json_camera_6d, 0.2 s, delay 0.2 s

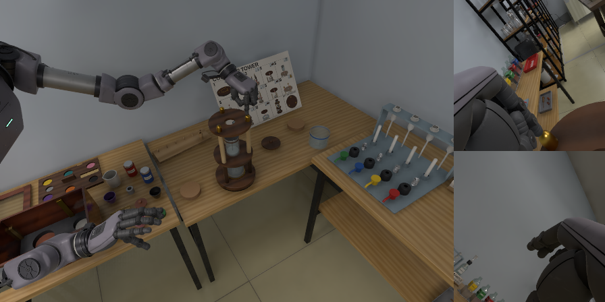R -188 199 671, 91 26 31, 38 -83 -41, 96, tips 15 -12 123, 26 105 124, 5 106 125, -16 106 122, -40 102 103. L 74 -147 969, 27 80 54, -70 -23 68, 0, tips 21 -44 81, 20 -47 125, 5 -43 74, -11 -40 66, -27 -37 59. Base. Camera 925, -10 -72 -69
{"right": {"position": [-0.188, 0.199, 0.671], "rotation": [-0.150, -0.499, 0.854, 0.383, -0.825, -0.415], "gripper": 0.096, "thumb": [0.015, -0.012, 0.123], "index": [0.026, 0.105, 0.124], "middle": [0.005, 0.106, 0.125], "ring": [-0.016, 0.106, 0.122], "little": [-0.040, 0.102, 0.103]}, "left": {"position": [0.074, -0.147, 0.969], "rotation": [-0.665, 0.559, -0.495, -0.697, -0.227, 0.680], "gripper": 0.000, "thumb": [0.021, -0.044, 0.081], "index": [0.020, -0.047, 0.125], "middle": [0.005, -0.043, 0.074], "ring": [-0.011, -0.040, 0.066], "little": [-0.027, -0.037, 0.059]}, "base": [0.000, 0.000, 0.000]}

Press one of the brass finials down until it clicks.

{"right": {"position": [-0.188, 0.198, 0.671], "rotation": [-0.149, -0.500, 0.853, 0.384, -0.824, -0.416], "gripper": 0.096, "thumb": [0.015, -0.012, 0.123], "index": [0.026, 0.105, 0.124], "middle": [0.005, 0.106, 0.125], "ring": [-0.016, 0.106, 0.122], "little": [-0.040, 0.102, 0.103]}, "left": {"position": [0.069, -0.131, 0.985], "rotation": [-0.664, 0.560, -0.495, -0.697, -0.226, 0.680], "gripper": 0.000, "thumb": [0.021, -0.044, 0.081], "index": [0.021, -0.047, 0.124], "middle": [0.005, -0.043, 0.075], "ring": [-0.011, -0.040, 0.066], "little": [-0.027, -0.037, 0.060]}, "base": [0.000, 0.000, 0.000]}
